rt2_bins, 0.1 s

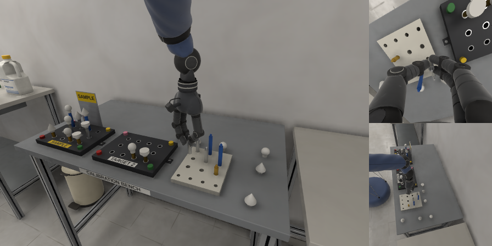R 636 -559 104, 1 1 -100, 43 90 1, 1, tips 0 -13 176, 15 6 176, -15 15 179. Base. Camera 101 -799 462, 81 38 -45, 42 -91 -2

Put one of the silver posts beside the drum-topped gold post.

0 124 145 133 129 127 128 255 128 128 128 128 128 128 128 128 128 128 128 128
